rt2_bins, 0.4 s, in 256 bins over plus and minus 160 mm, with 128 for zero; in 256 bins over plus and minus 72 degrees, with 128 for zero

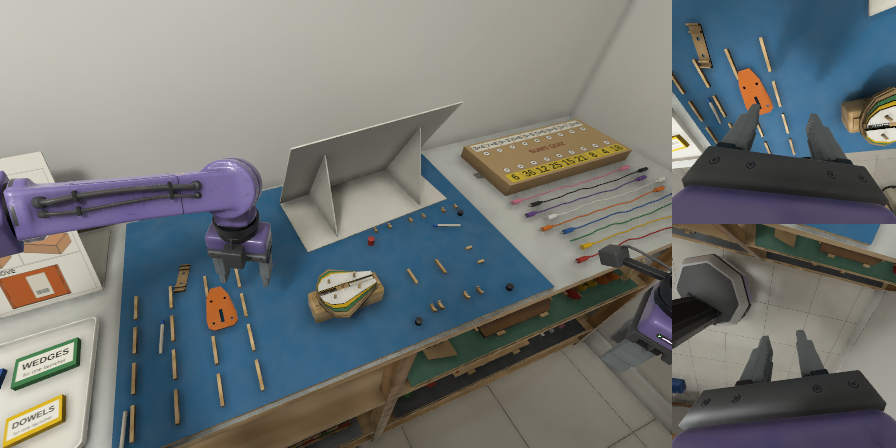R 359 -400 145, 0 0 -100, 74 -67 0, 35. L 474 194 116, -3 9 -100, 1 -100 -9, 66. Base. Camera 130 5 623, 69 4 -72, 6 -100 0

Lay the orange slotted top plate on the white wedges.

0 128 128 128 128 128 128 160 122 161 97 131 125 159 76 128 128 128
